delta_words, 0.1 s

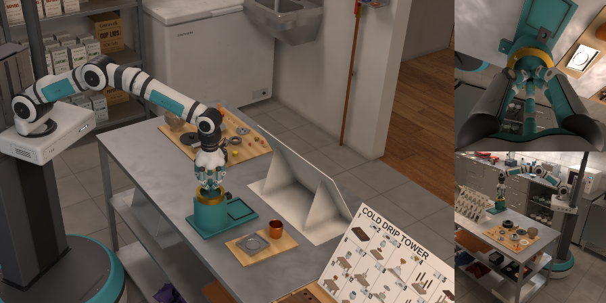R -47 1188 1637, 0 100 0, 6 0 -100, 11, tips 0 -13 147, 14 -4 147, 9 11 148, -8 12 148, -14 -5 148. Base. Camera 2146, 1 54 84, 100 -1 0

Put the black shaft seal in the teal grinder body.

R down 2 close 11t500511494i486505492m491488491r509488491l514505492 B500500500
